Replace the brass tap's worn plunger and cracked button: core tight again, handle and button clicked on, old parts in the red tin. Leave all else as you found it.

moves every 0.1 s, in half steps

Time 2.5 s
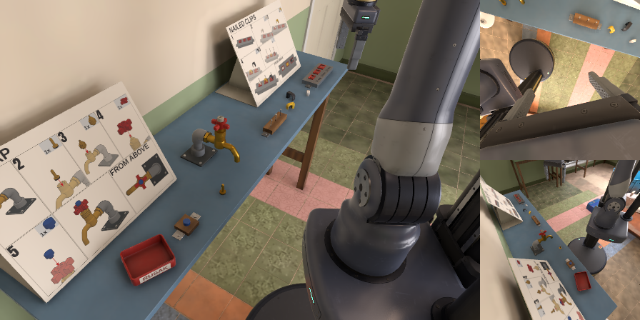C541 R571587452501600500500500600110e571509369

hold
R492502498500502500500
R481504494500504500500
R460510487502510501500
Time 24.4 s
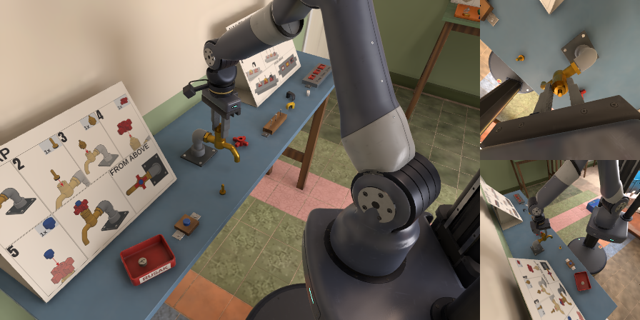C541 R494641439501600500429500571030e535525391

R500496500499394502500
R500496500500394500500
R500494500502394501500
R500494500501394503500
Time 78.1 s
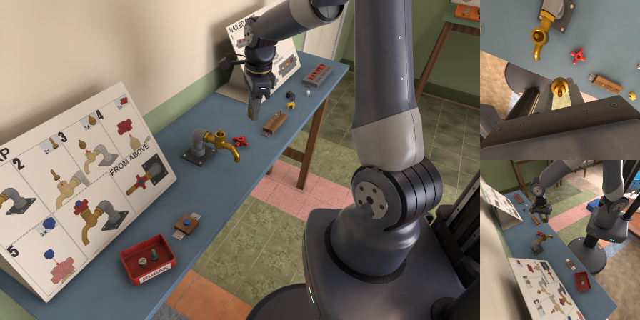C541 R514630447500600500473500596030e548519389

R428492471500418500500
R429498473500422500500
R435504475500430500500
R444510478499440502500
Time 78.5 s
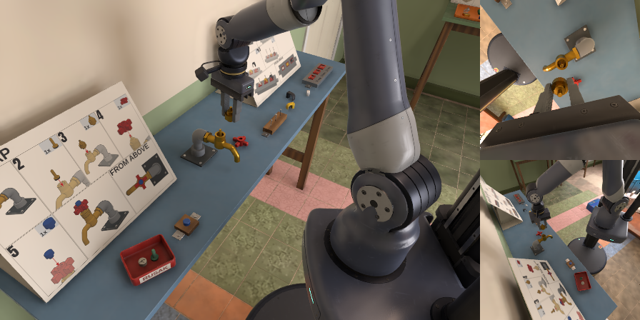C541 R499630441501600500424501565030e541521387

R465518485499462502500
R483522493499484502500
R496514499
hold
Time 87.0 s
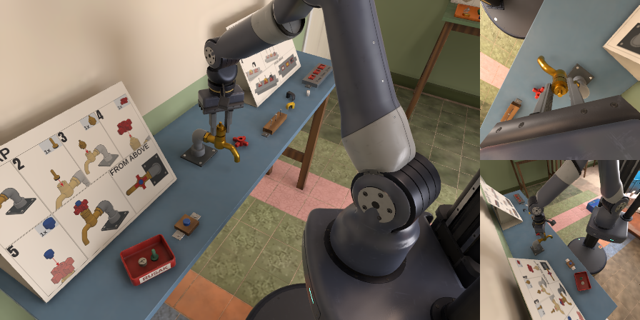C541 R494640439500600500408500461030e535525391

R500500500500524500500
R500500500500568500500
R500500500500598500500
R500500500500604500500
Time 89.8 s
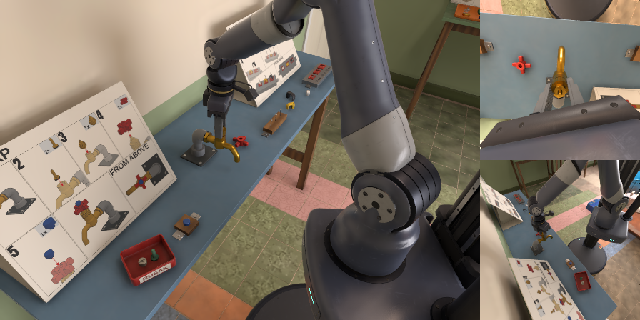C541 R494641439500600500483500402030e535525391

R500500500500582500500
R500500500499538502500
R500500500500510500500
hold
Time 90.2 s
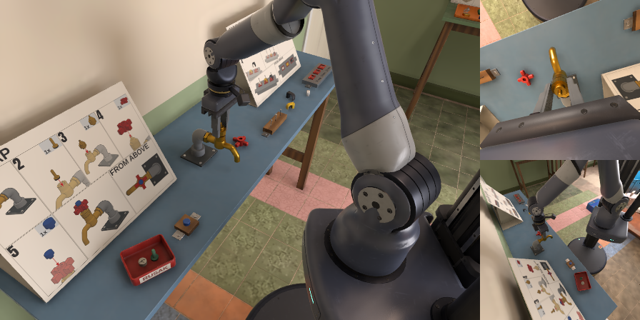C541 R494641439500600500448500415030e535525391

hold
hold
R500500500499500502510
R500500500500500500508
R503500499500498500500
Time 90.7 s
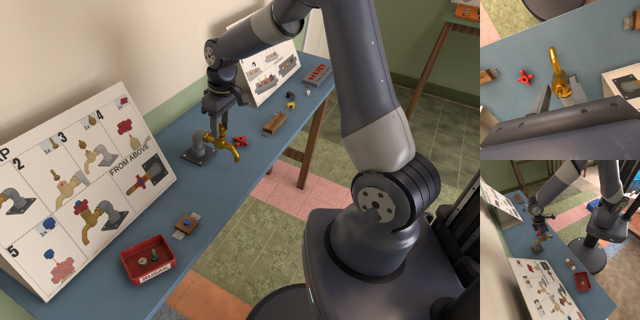C541 R494641439500600500448500415038e535525391

hold
R501498498500476500500
R500498500500434500500
R500500500502404501500
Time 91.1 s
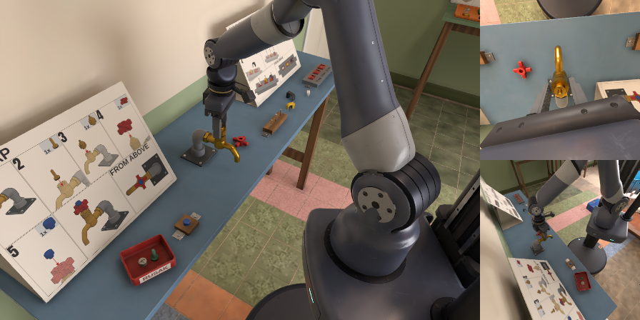C541 R494641439500600500479500402038e535525391

R503500499502394501500
R503498499500394500500
R500498500500394500500
R500500500500396500500
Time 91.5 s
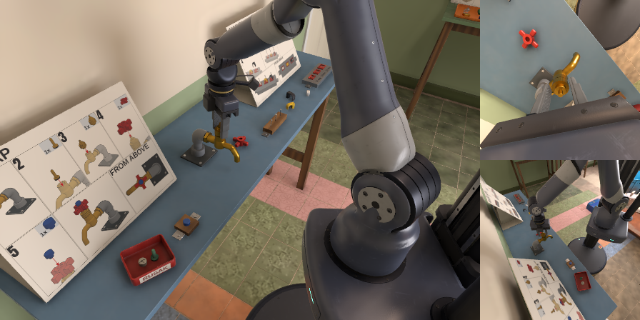C541 R494641439500600500548500412038e535525391

R501500498500396500500
R501498498500394500500
R501498498500394500500
R502498501500396500500
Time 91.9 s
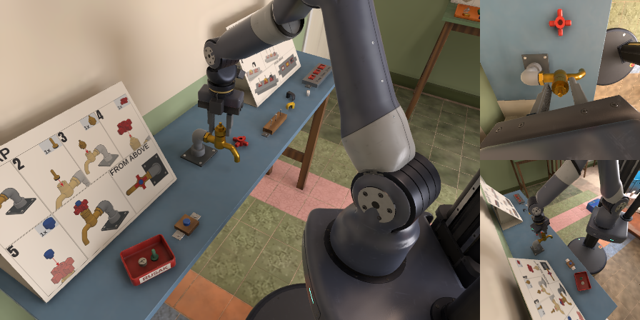C541 R494641439500600500599500483038e535525391

R502500501500394500500
R501500498500394500500
R501500498502394501500
R501498498502394501500
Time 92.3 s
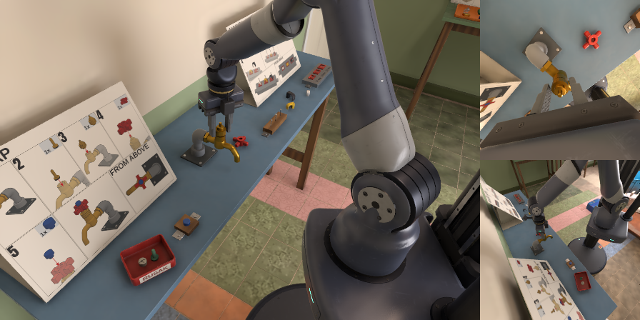C541 R494641439500600500586500551038e535525391

R501498498500394500500
R500500500500392500500
R502500501500394500500
R502498501500394500500
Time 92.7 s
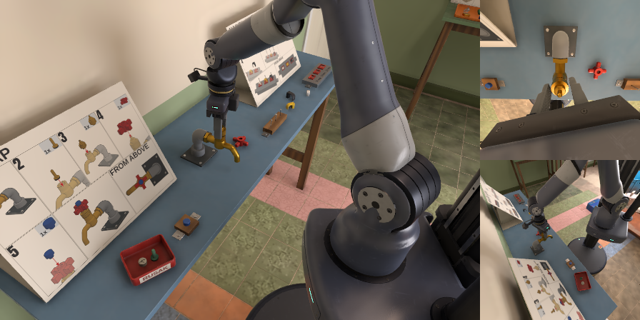C541 R494641439500600500513500599038e535525391

R501498498500394500500
R501500498500394500500
R501500498502394501500
R502498501502394501500
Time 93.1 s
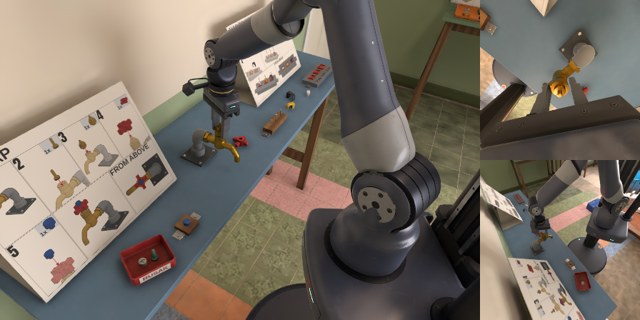C541 R494641439500600500445500584038e535525391

R502498501500394500500
R500500500500394500500
R501500498502396501500
R501498498502394501500
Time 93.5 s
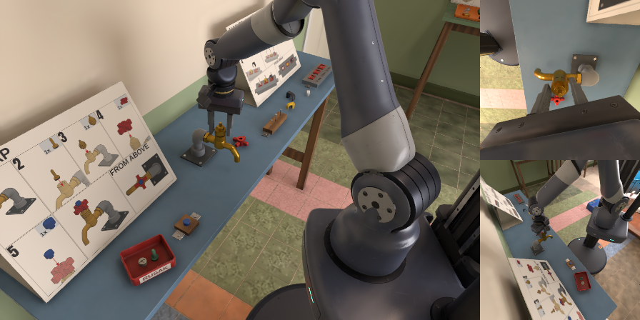C541 R494641439500600500400500508038e535525391

R501498498500392500500
R500500500500418500500
R502500501500462500500
hold
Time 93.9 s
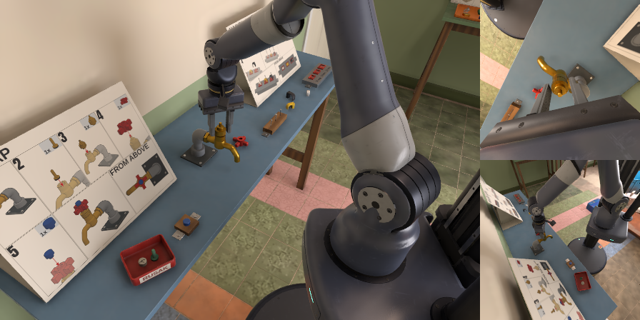C541 R494641439500600500408500462038e535525391

R501498498
R501498498500500500462
hold
hold
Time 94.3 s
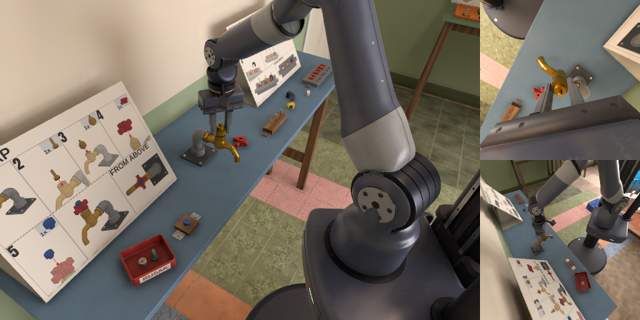C541 R494641439500600500408500462030e535525391

hold
R500500500500524500500
R500500500500566500500
R500500500500596500500
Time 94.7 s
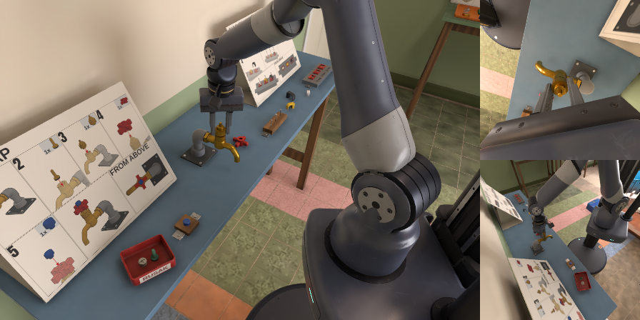C541 R494641439500600500400500493030e535525391

R500500500500606500500
R500500500500606500500
R500500500500606500500
R500500500500608500500
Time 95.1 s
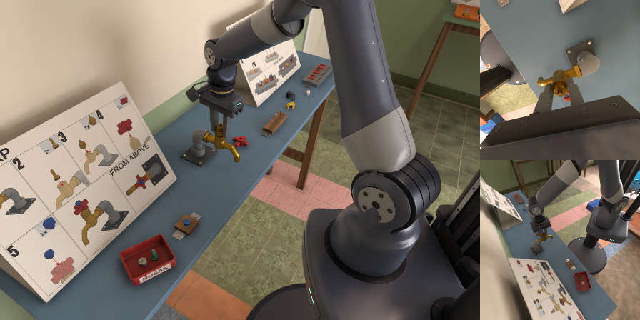C541 R494641439500600500420500560030e535525391

R500500500500606500500
R500500500500606500500
R500500500500606500500
R500500500499606502500
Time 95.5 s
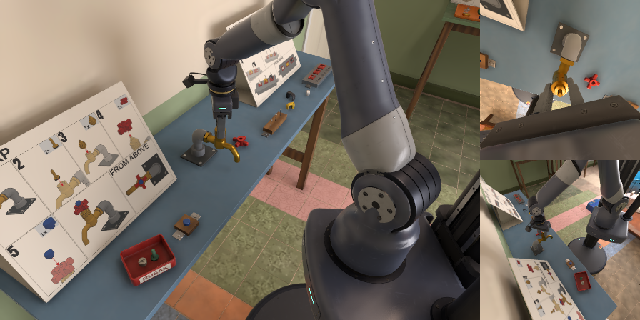C541 R494641439501600500489500599030e535525391

R500500500499606502500
R500500500498606499500
R500500500497606501500
R500500500499606502500
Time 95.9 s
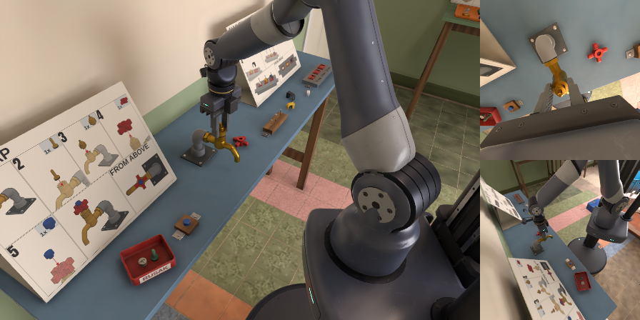C541 R494641439501600500563499577030e535525391

R500500500499606502500
R500500500499606502500
R500500500499606502500
R500500500499606502500
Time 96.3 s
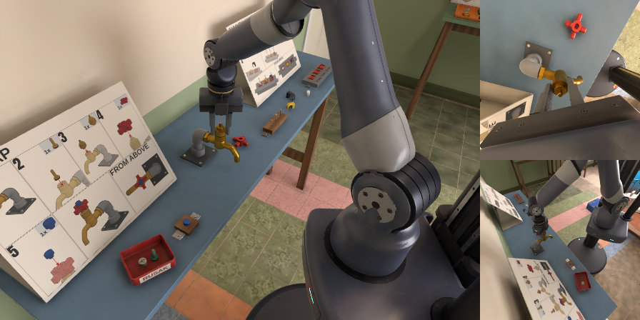C541 R494641439501600500600499497030e535525391

R500500500499608502500
R500500500499606502500
R500500500499606502500
R500500500499606502500
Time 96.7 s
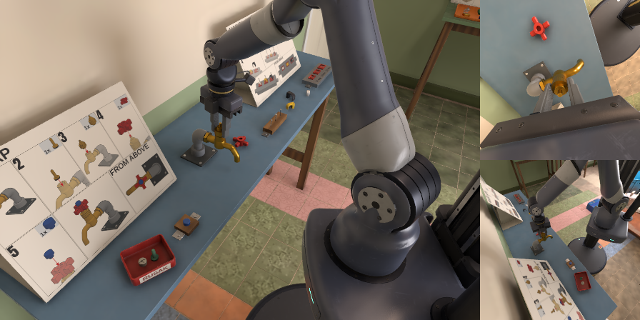C541 R494641439501600500574500433030e535525391

R500500500499606502500
R500500500499608502500
R500500500499606502500
R500500500499606502500
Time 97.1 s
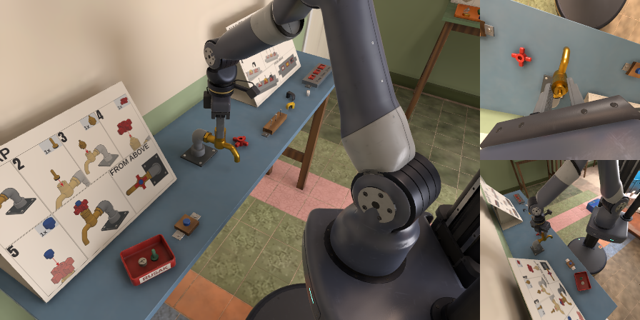C541 R494641439500600500503500400030e535525391

R500500500500606500500
R500500500500582500500
R500500500499540502500
hold
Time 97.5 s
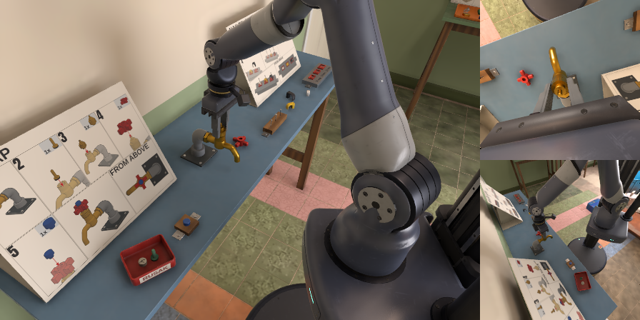C541 R494641439500600500448500414030e535525391

hold
R500500500500500500510
R500500500500500500508
hold
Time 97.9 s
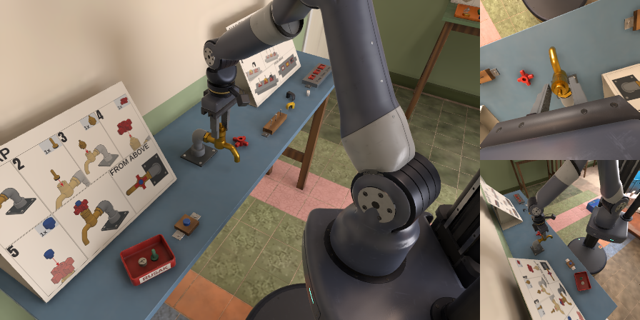C541 R494641439500600500448500415038e535525391

hold
R503498499499492502500
R503498499500454500500
R501500498502416501500
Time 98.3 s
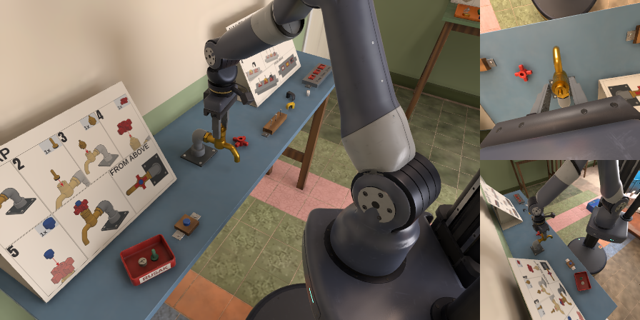C541 R494641439500600500470500405038e535525391

R501500498502398501500
R501498498500394500500
R500498500500394500500
R500500500500394500500
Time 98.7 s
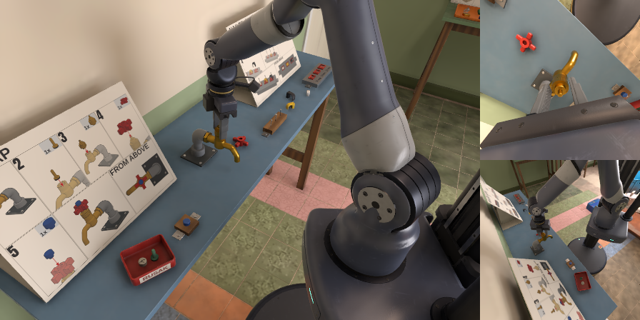C541 R494641439500600500547500412038e535525391

R503500499500396500500
R503498499500394500500
R500498500500394500500
R500500500500394500500
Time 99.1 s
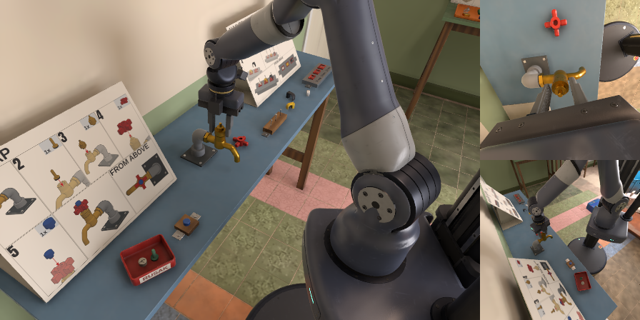C541 R494641439500600500596500473038e535525391

R501500498500394500500
R503498499500394500500
R501498498500394500500
R500500500500394500500
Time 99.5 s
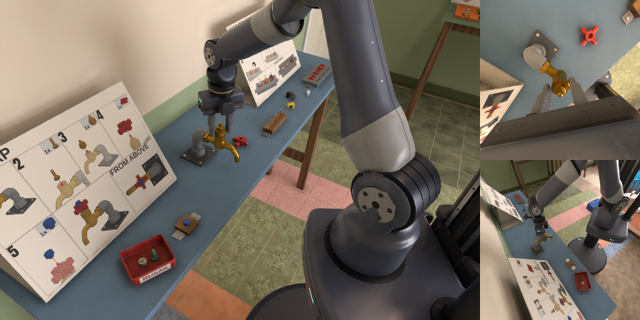C541 R494641439501600500586500551038e535525391

R500500500502394501500
R503500499501396503500
R503498499500394500500
R500498500500394500500
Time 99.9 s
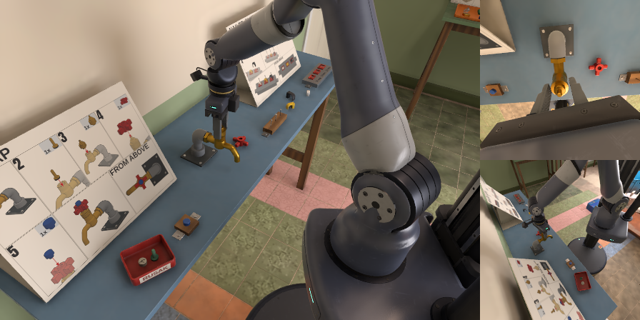C541 R494641439500600500523500597038e535525391

R500500500500394500500
R503500499500394500500
R501498498502394501500
R500498500502394501500
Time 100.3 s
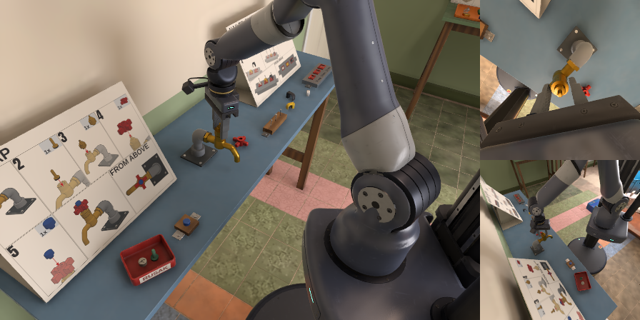C541 R494641439500600500445500584038e535525391

R500498500500394500500
R501500498500394500500
R503500499502394501500
R502498501502394501500
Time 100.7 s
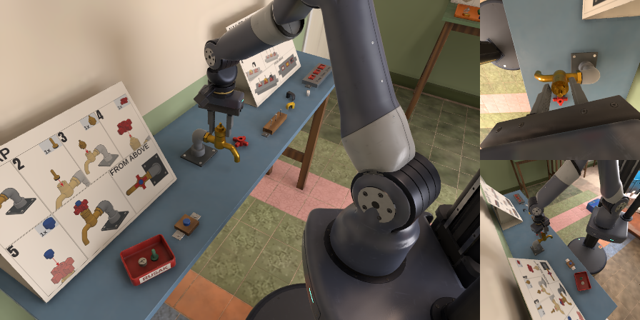C541 R494641439500600500404500528038e535525391

R500498500500394500500
R501500498500402500500
R501500498500438500500
hold
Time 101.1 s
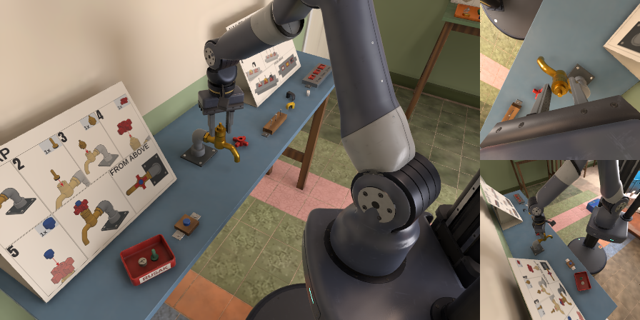C541 R494641439500600500408500461038e535525391

hold
R500500500500500500462
hold
R503498499
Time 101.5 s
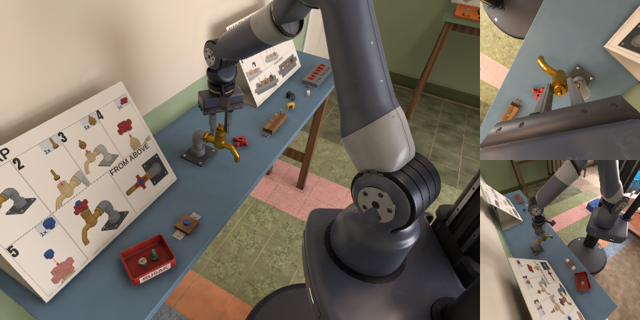C541 R494641439500600500408500461030e535525391

hold
R501498498500508500500
R501498498500546500500
R501498498500586500500
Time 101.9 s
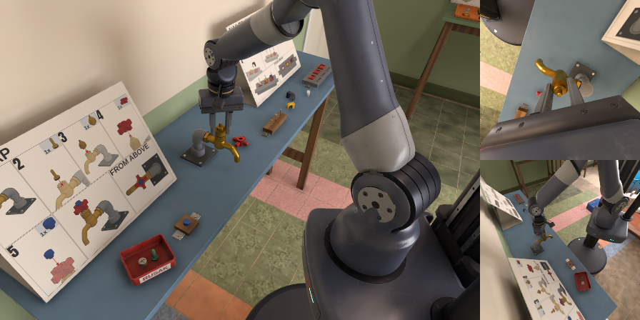C541 R494641439500600500403500475030e535525391

R501498498500602500500
R501498498500606500500
R501498498500606500500
R501498498500606500500
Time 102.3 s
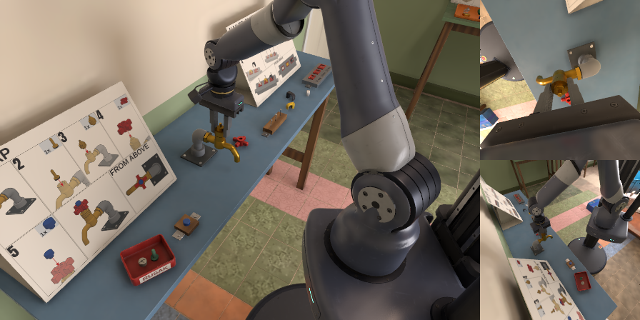C541 R494641439500600500420500560030e535525391

R501498498500606500500
R501498498500606500500
R498498499500606500500
R498498499500606500500
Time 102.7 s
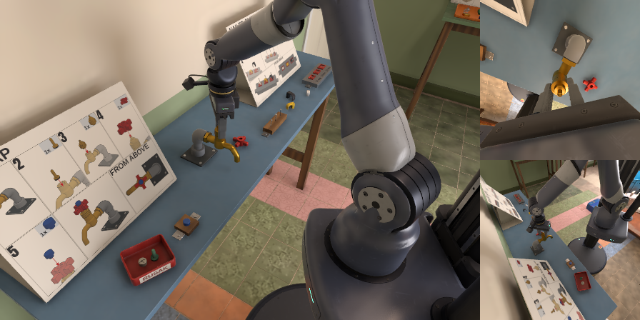C541 R494641439500600500488500599030e535525391

R498498499500606500500
R498498499500606500500
R498498499499608502500
R500498500497606501500
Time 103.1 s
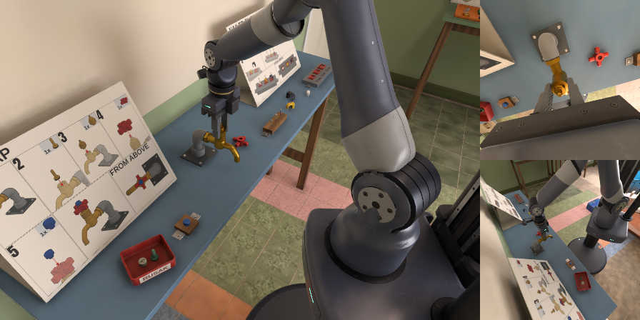C541 R494641439500600500555499583030e535525391

R500498500497606501500
R500498500499606502500
R500498500499606502500
R499498502499606502500
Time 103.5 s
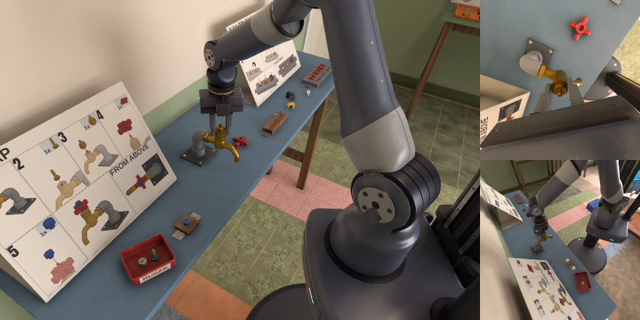C541 R494641439501600500600499508030e535525391

R499498502499608502500
R499498502499606502500
R500498500499606502500
R502498501499608502500
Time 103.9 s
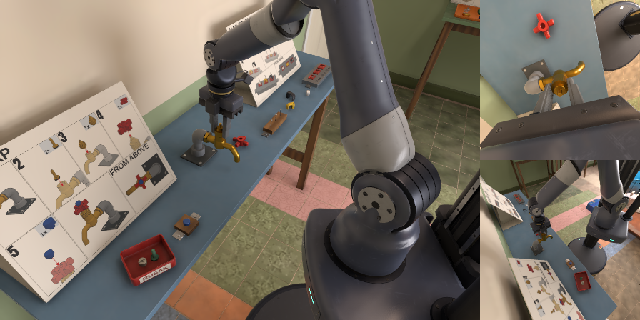C541 R494641439501600500574500433030e534525391

R502498501499608502500
R502498501499604502500
R502498501499606502500
R502498501499608502500
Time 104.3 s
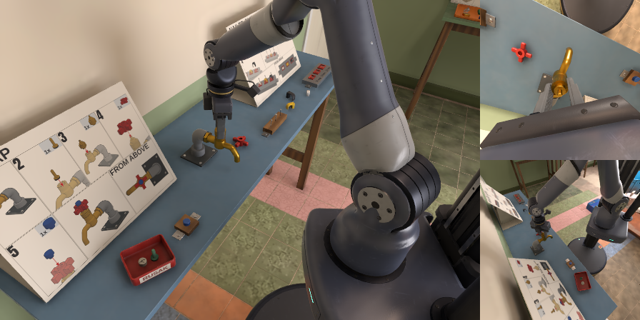C541 R493641439500600500503500400030e535525391

R502498501500608500500
R502498501500598500500
R503498499500562500500
hold
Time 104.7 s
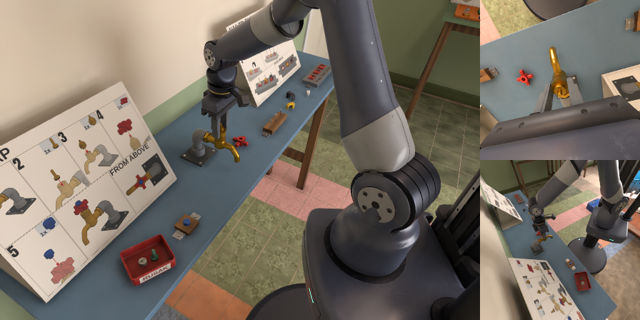C541 R494641439500600500449500414030e535526391

hold
hold
R503498499500500500510
R503498499500500500508
hold
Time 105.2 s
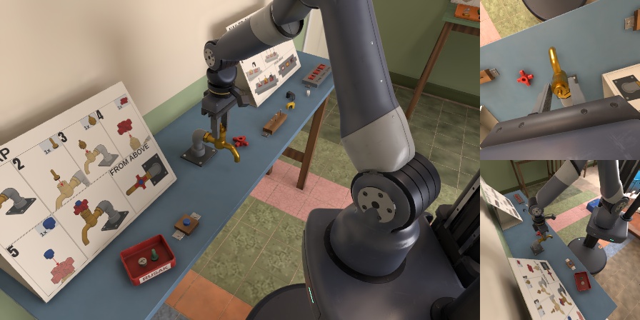C541 R494641439500600500448500415038e535525391

hold
R500500500500476500500
R500500500500432500500
R501498498500404500500
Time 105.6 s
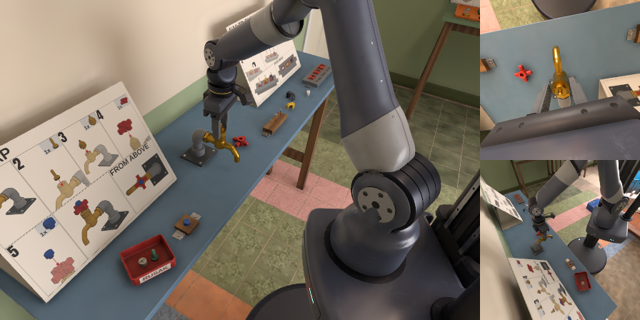C541 R494641439500600500469500405038e535526392

R501498498499394502500
R501500498499394502500
R502500501502394501500
R502498501502396501500
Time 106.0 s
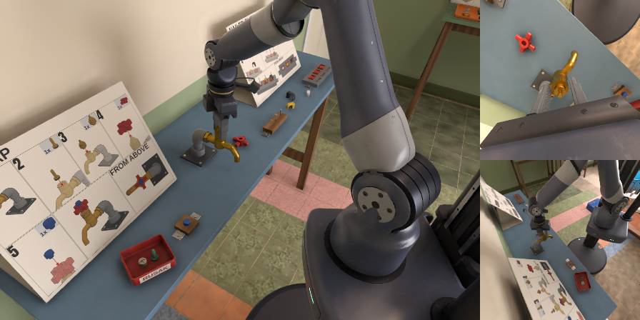C541 R494641439500600500547500412038e535525391

R501498498500392500500
R501500498500394500500
R500500500500396500500
R500498500500394500500
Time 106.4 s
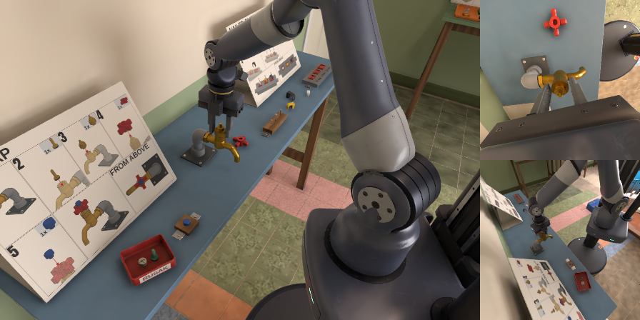C541 R494641439500600500596500472038e535526392

R503498499502392501500
R503500499502394501500
R501500498500394500500
R500498500500394500500
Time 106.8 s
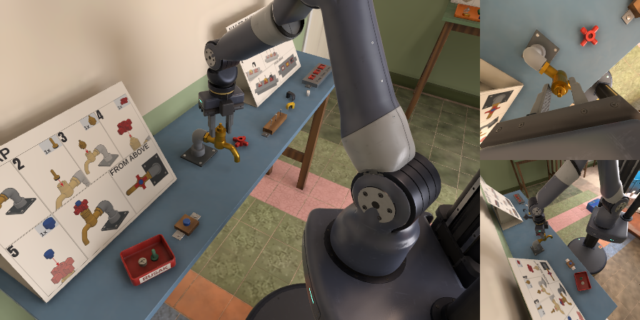C541 R494641439500600500591500542038e535525391

R500498500500394500500
R500500500500392500500
R501500498502394501500
R503498499502394501500
